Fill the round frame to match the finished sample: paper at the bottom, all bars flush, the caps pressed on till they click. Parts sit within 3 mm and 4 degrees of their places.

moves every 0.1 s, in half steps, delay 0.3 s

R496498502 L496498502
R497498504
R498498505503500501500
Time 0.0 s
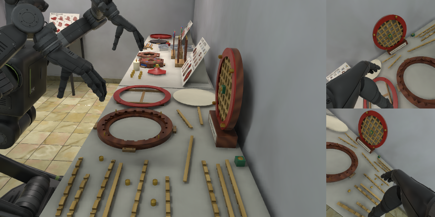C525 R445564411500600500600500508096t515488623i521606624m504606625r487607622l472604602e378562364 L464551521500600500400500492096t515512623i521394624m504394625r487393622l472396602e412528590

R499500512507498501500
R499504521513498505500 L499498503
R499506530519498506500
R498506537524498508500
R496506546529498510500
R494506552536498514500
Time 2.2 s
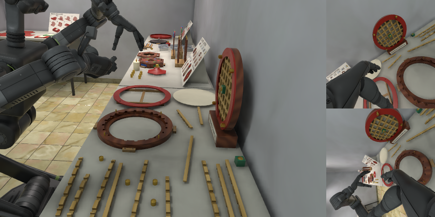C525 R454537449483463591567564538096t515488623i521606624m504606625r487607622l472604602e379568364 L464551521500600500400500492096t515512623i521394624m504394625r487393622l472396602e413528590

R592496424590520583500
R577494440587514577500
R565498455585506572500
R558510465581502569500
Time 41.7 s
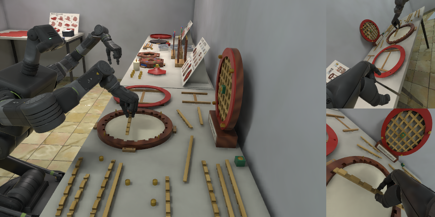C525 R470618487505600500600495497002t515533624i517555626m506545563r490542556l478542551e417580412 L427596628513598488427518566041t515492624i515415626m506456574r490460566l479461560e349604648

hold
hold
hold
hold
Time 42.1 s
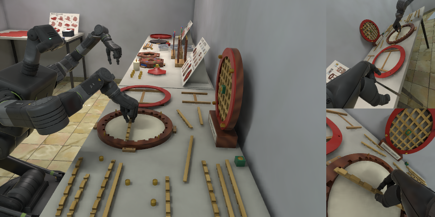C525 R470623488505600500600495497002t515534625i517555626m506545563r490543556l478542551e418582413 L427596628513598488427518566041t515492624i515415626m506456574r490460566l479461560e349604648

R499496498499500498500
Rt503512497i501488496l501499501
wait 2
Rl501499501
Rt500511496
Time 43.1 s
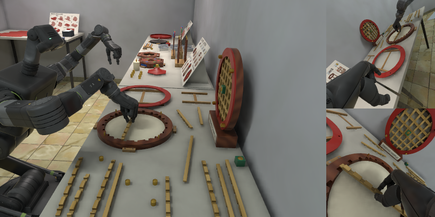C525 R470623488506600500600494497002t516534625i516556627m506545563r490543556l479540552e418582413 L427596628513598488427518566041t515492624i515415626m506456574r490460566l479461560e349604648

hold
R496498497498500501500
R497496499496498502500
hold
R497502499497498499500
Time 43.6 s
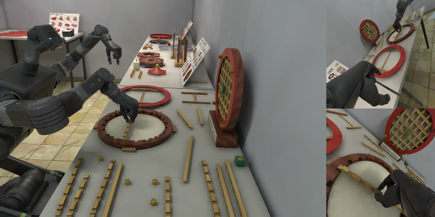C525 R470623488506600500600494497002t516534624i516556626m506545563r490543556l479540552e418582413 L427596628513598488427518566041t515492624i515415626m506456574r490460566l479461560e349604648

R497506499
R496506500
R497502499
R497502499
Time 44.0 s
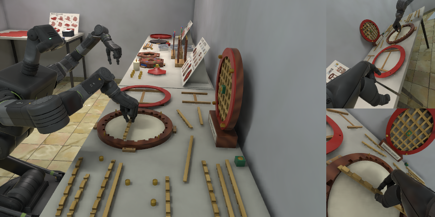C525 R470624488505600498600495498002t516534624i516556626m506545563r490543556l479540552e418582413 L427596628513598488427518566041t515492624i515415626m506456574r490460566l479461560e349604648

R501500497
R503500496
R503500496
R498502496
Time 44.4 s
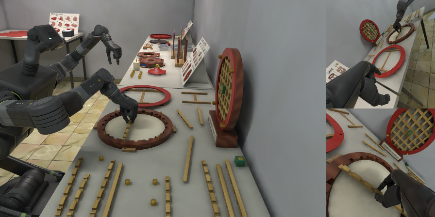C525 R469625488505600497600495498002t516534624i516556626m506545563r490543556l479540552e418582414 L427596628513598488427518566041t515492624i515415626m506456574r490460566l479461560e349604648

hold
R495500498
R496502500
R497504499
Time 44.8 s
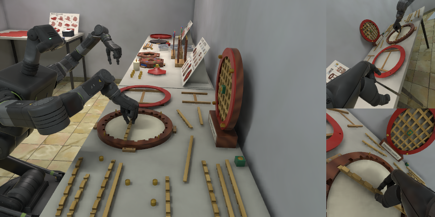C525 R470625488505600497600495498002t516534624i516556626m506545563r490543556l479540552e418582413 L427596628513598488427518566041t515492624i515415626m506456574r490460566l479461560e349604648

R500508500
R499508498
R499498498
hold
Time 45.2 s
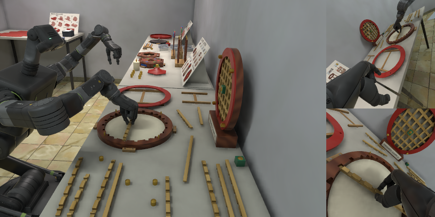C525 R470626488506600497600494498002t516534624i516556626m506545563r490543556l479540552e418583413 L427596628513598488427518566041t515492624i515415626m506456574r490460566l479461560e349604648

hold
R497498499
hold
hold
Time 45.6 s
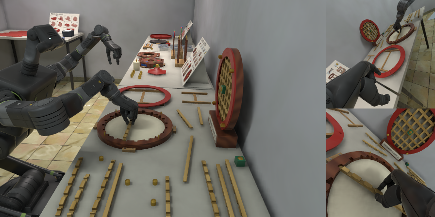C525 R470626488505600498600495498002t516534624i516555626m506545563r490543556l479540552e418583413 L427596628513598488427518566041t515492624i515415626m506456574r490460566l479461560e349604648

hold
R497492499
R497486499
R497482499
R497484499
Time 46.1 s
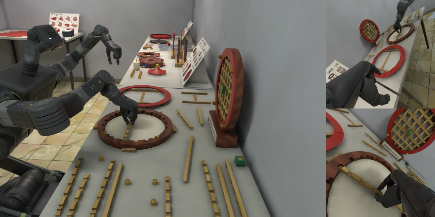C525 R470626488505600497600495498002t516534624i516556626m506545563r490543556l479540552e418583413 L427596628513598488427518566041t515492624i515415626m506456574r490460566l479461560e349604648

R499488498
R499492498
hold
hold
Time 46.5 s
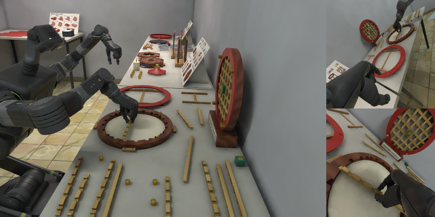C525 R469623488505600497600495498002t516534624i516556626m506545563r490543556l479540552e418582414 L427596628513598488427518566041t515492624i515415626m506456574r490460566l479461560e349604648

hold
R498496496504498500500
R500494496509498500500
R500496496511498499500
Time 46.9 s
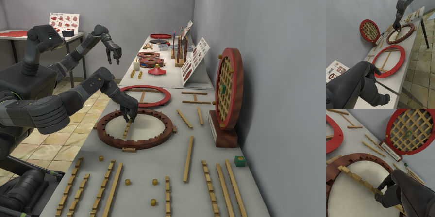C525 R470623488505600497600495498002t516534624i516556626m506545563r490543556l479540552e418582414 L427596628513598488427518566041t515492624i515415626m506456574r490460566l479461560e349604648

R501504497
R499508498
R497506499
hold
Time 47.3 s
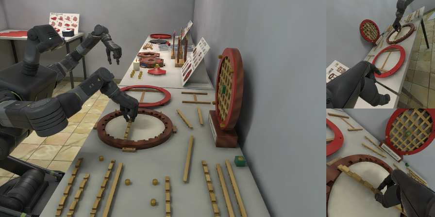C525 R470623488506600503600494499002t516534624i516556626m506545563r490543556l479540552e417583411 L427596628513598488427518566041t515492624i515415626m506456574r490460566l479461560e349604648

hold
R499498498
R502500499
R501500497
R498500496
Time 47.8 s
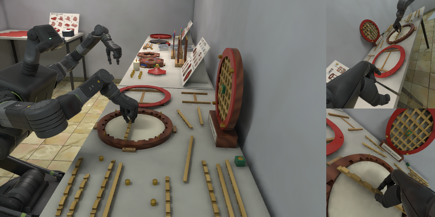C525 R470624488506600503600494499002t516534624i516556626m506545563r490543556l479540552e417584411 L427596628513598488427518566041t515492624i515415626m506456574r490460566l479461560e349604648

hold
R493500499
hold
R498500501
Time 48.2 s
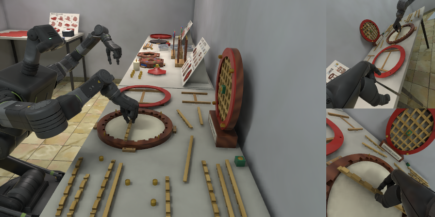C525 R470624488506600503600494499002t516534624i516556626m506545563r490543556l479540552e417584411 L427596628513598488427518566041t515492624i515415626m506456574r490460566l479461560e349604648

R504500500
R505500497
hold
R497498495
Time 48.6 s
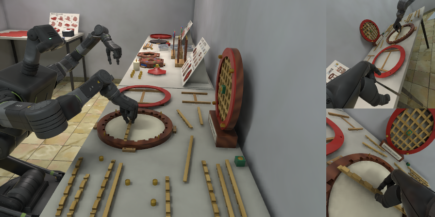C525 R470625488506600503600494499002t516534624i516556626m506545563r490543556l479540552e417584411 L427596628513598488427518566041t515492624i515415626m506456574r490460566l479461560e349604648

R494498496
R493498499
R496502500
R497504499
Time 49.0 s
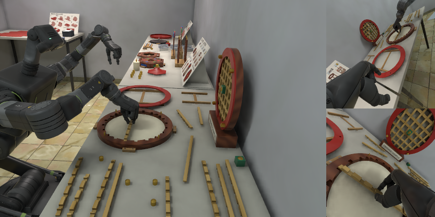C525 R470625488506600503600494499002t516534624i516556626m506545563r490543556l479540552e417584411 L427596628513598488427518566041t515492624i515415626m506456574r490460566l479461560e349604648

R499508498
R499508498
R499508498
R499498498
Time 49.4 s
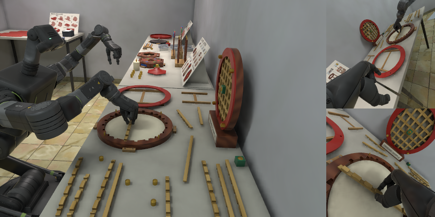C525 R470626488506600503600494499002t516534624i516555626m506545563r490543556l479540552e417585411 L427596628513598488427518566041t515492624i515415626m506456574r490460566l479461560e349604648

hold
hold
hold
hold
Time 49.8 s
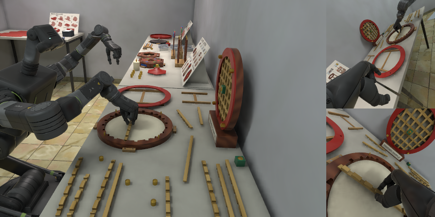C525 R470626488506600503600494499002t516534624i516556626m506545563r490543556l479540552e417585411 L427596628513598488427518566041t515492624i515415626m506456574r490460566l479461560e349604648

hold
R497490499
R497482499
R497478499
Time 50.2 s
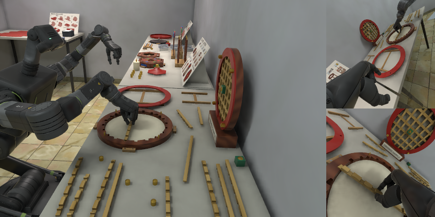C525 R470626488506600503600494499002t516534624i516556626m506545563r490543556l479540552e417585411 L427596628513598488427518566041t515492624i515415626m506456574r490460566l479461560e349604648

R497480499
R499486498
R499490498
hold
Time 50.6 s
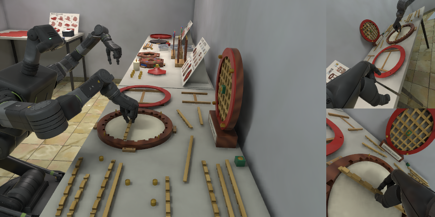C525 R470623488506600503600494499002t516534624i516556626m506545563r490543556l479540552e417584411 L427596628513598488427518566041t515492624i515415626m506456574r490460566l479461560e349604648

hold
hold
hold
R497500499497502499500
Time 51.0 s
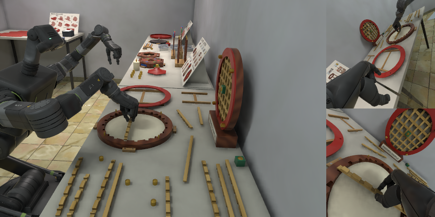C525 R470622488506600503600494499002t516534624i516556626m506545563r490543556l479540552e417583411 L427596628513598488427518566041t515492624i515415626m506456574r490460566l479461560e349604648

R497502499493504499500
R497506499
R499508498
R496506497
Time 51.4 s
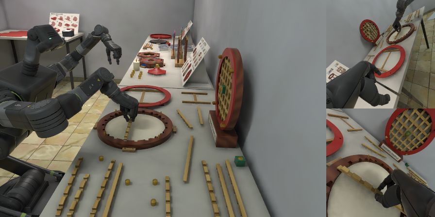C525 R470623488506600500600494498002t516534624i516556626m506545563r490543556l479540552e418583412 L427596628513598488427518566041t515492624i515415626m506456574r490460566l479461560e349604648

R495502498
R497500499
R500500500
R504500498
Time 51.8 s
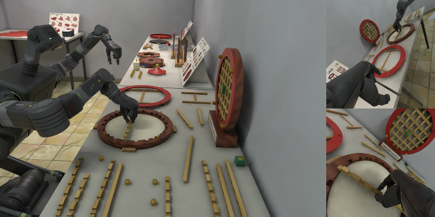C525 R470624488506600499600494498002t516534624i516556626m506545563r490543556l479540552e418583413 L427596628513598488427518566041t515492624i515415626m506456574r490460566l479461560e349604648

hold
hold
R496498497
R492500497
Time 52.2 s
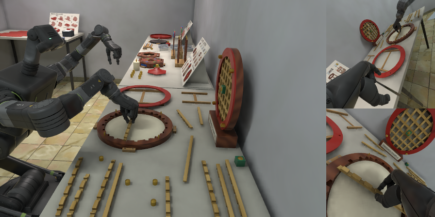C525 R470624488506600499600494498002t516534624i516556626m506545563r490543556l479540552e418584413 L427596628513598488427518566041t515492624i515415626m506456574r490460566l479461560e349604648

R493500499
hold
R503498501
R504500500
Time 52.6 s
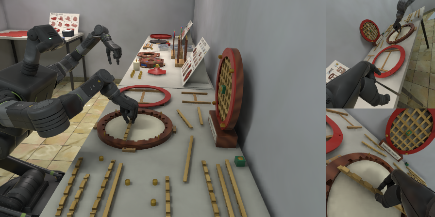C525 R469625488506600499600494498002t516534624i516556626m506545563r490543556l479540552e418584413 L427596628513598488427518566041t515492624i515415626m506456574r490460566l479461560e349604648

R505500497
R500500496
R495498494
R494500496
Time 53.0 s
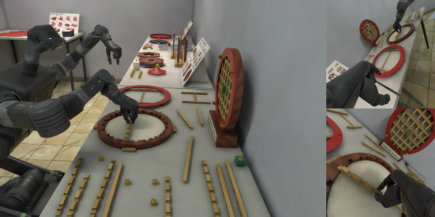C525 R470625488506600499600494498002t516533624i516555626m506545563r490543556l479540552e418584413 L427596628513598488427518566041t515492624i515415626m506456574r490460566l479461560e349604648

R496500500
R497502499
R497506499
R499508498
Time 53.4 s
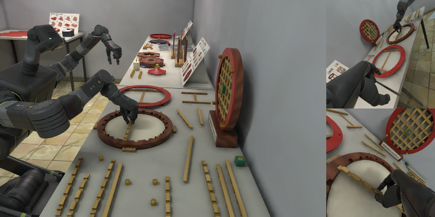C525 R470625488506600499600494498002t516533624i516555626m506545563r490543556l479540552e418584413 L427596628513598488427518566041t515492624i515415626m506456574r490460566l479461560e349604648

R499510498
hold
R497502499
hold
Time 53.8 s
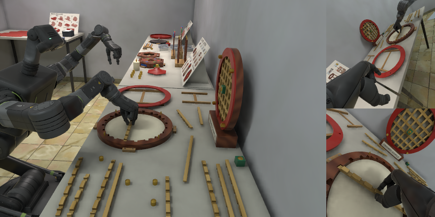C525 R470627488506600499600494498002t516533624i516555626m506545563r490543556l479540552e418585413 L427596628513598488427518566041t515492624i515415626m506456574r490460566l479461560e349604648

hold
Rt500506498i501494498l500500501
Rt499500500i500499500l500500501
Rt500499500i500501500l501500500
Rt500498500i500501500l501500500
Rt501498500i500503500
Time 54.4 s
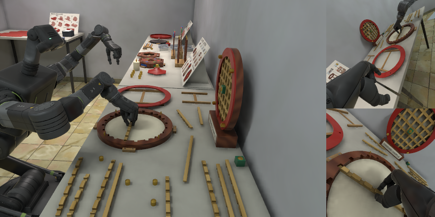C525 R470627488506600499600494498003t515533624i516556627m506545563r490543556l479540552e418586413 L427596628513598488427518566041t515492624i515415626m506456574r490460566l479461560e349604648

Rt500498500i499505500
Rt500493500i499510498m500499504r500500503l500499502
Rt500491500i499518498m500498507r500499504l500499504
Rt500494500i499514497m500499508r500498507l500499503
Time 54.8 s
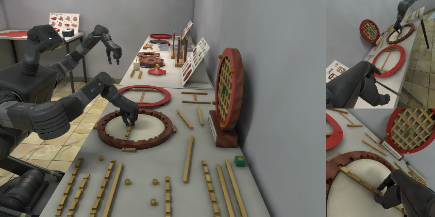C525 R470627488506600499600494498005t516530625i516556627m506545563r490543556l479540552e418586413 L427596628513598488427518566041t515492624i515415626m506456574r490460566l479461560e349604648

Rt500499500i500507500
Rm500501504r500500504l500500502
Ri500498501m500500502r500500502
Ri500498500m500500502r500500502
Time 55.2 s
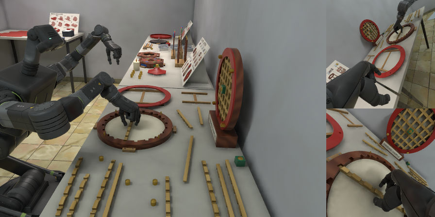C525 R470627488506600499600494498020t515523625i515572625m506543571r490541562l479539556e418586413 L427596628513598488427518566041t515492624i515415626m506456574r490460566l479461560e349604648

Rm500500502l500500502
Rr500500502
Rr500499501
R499496498l501500501
R499494498
R497480499
R496456497e495472504
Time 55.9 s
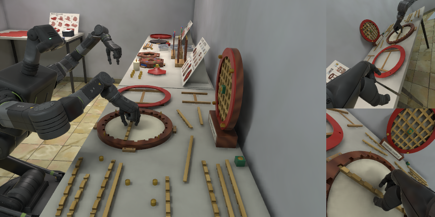C525 R470627488506600499600494498018t515524625i515570626m506543574r490540566l478539559e418586413 L427596628513598488427518566041t515492624i515415626m506456574r490460566l479461560e349604648

R491434482
R479422452
R466436421500498500500
R456462397
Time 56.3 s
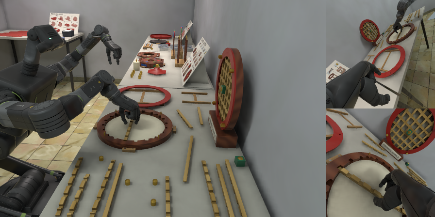C525 R470620487506600499600494498018t515524625i515570626m506543574r490540566l479539559e417581412 L427596628513598488427518566041t515492624i515415626m506456574r490460566l479461560e349604648

R449488382501496502500e414516406
R447498379501496502500
R447498379
R448496381500496500500
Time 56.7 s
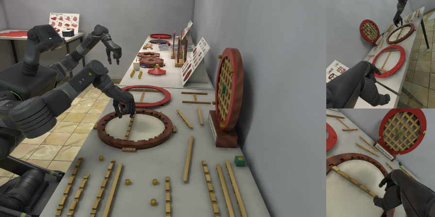C525 R464612473506600500600494499018t515524625i515570626m506543574r490540566l479539559e405581398 L427596628513598488427518566041t515492624i515415626m506456574r490460566l479461560e349604648

R448498381
R448498381500496500500
R447500379
R448498381499496503500
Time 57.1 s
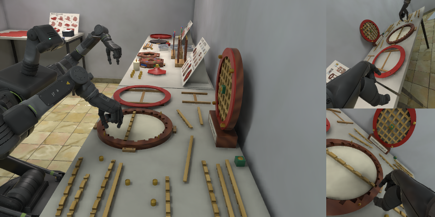C525 R454612450506600500600494501018t515524625i515570626m506543574r490540566l479539559e384588382 L427596628513598488427518566041t515492624i515415626m506456574r490460566l479461560e349604648

R448498381
R451498382
R448506381500498500500
R450516384500496500500
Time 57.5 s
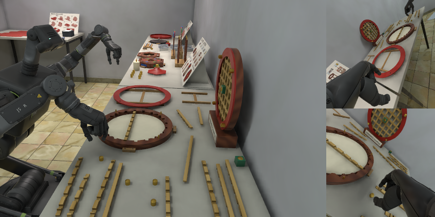C525 R445612427506600500600494504018t515524625i515570626m506543574r490540566l479539559e362595374 L427596628513598488427518566041t515492624i515415626m506456574r490460566l479461560e349604648

R458532405e415528504
R473548440e442524504
R487550473
R496534491
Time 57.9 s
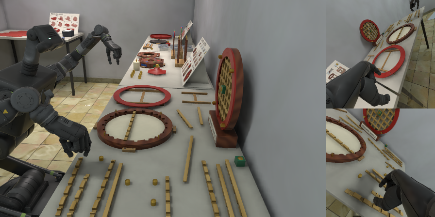C525 R436614404505600500600495505018t515524625i515570626m506543574r490540566l479539559e342601373 L427596628513598488427518566041t515492624i515415626m506456574r490460566l479461560e349604649

R497518499
R498506501
hold
hold
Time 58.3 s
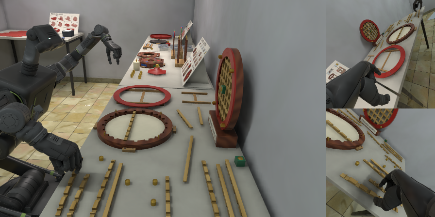C525 R434623399505600500600495506018t515524625i515570626m506543574r490540566l479539559e337603374 L427596628513598488427518566041t515492624i515415626m506456574r490460566l479461560e349604649

hold
R499514503t500506500i500495500
R498530505
R497536504t500506500i500494500
R497528499t499505500i500494500
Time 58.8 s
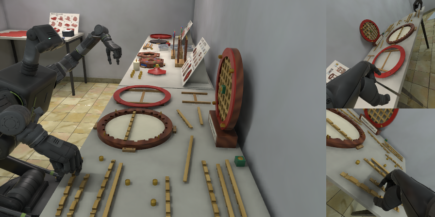C525 R434623399505600500600495506018t515524625i515569626m506543574r490540566l479539559e337604374 L427596628513598488427518566041t515492624i515415626m506456574r490460566l479461560e349604649

R497516499t499505500i500494500
R498508501t500505500i501494500
Rt500505500i501494500
Rt500506500i501494500
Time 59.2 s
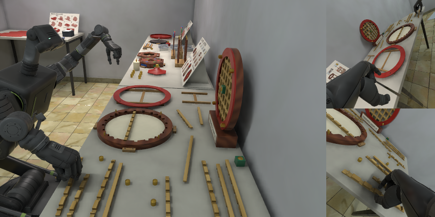C525 R434629399505600500600495506006t515531625i515562626m506543574r490540566l479539559e335604375 L427596628513598488427518566041t515492624i515415626m506456574r490460566l479461560e349604649

Rt500504498i500495498
R499500498t501508496i501491496m500500497r500501498l500501498
Rt502510496i502489496r500500497l500500497
Ri502491497m500500497
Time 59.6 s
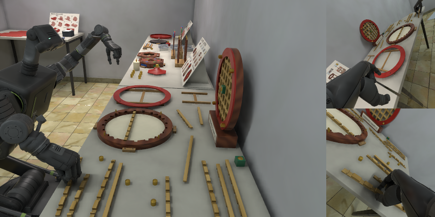C525 R433630399505600500600495506001t515535625i516558627m506543574r490540566l479539559e335604375 L427596628513598488427518566041t515492624i515415626m506456574r490460566l479461560e349604648

Rt502511497i502490497m500500497r500500497l501500498
R498484501t501511497m500500497r500500497l501501498
R498458501m500500497l501501498
R501428511m500500497r500500497l500500498
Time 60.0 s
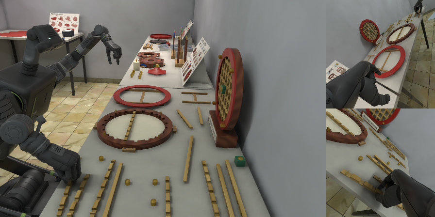C525 R434630399505600500600495506000t515535624i516557626m507544571r491540563l479539557e335604375 L427596628513598488427518566041t515492624i515415626m506456574r490460566l479461560e349604649

R507404528
R516414559500502500500m500500497r499500497l500500498
R527444591
R534480615500504500500t502510497m500500497r500501498l500501498
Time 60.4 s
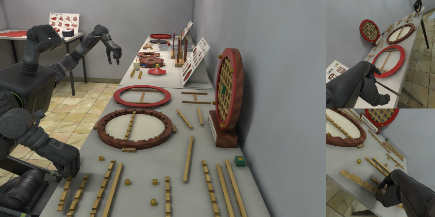C525 R434619401505600500600495506000t515535624i517557626m507544567r491540559l479540554e340602374 L427596628513598488427518566041t515492624i515415626m506456574r490460566l479461560e349604649

R537494625
R535498625500504500500e610462511
R534496624m500501499r499501499l500501499e615456521
R535496625502504499500e619452533
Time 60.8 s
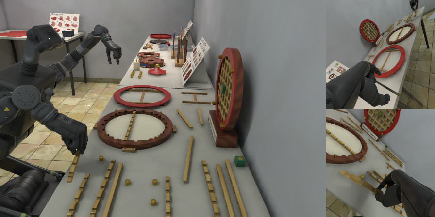C525 R439612418505600500600495504000t515535624i517557626m507544564r490540557l479540552e358597374 L427596628513598488427518566041t515492624i515415626m506456574r490460566l479461560e349604649

R537500625e623456546
R536498623502504499500r500502499e622458558
R536496623500504500500e622456571
R536498623500504500500e619462584
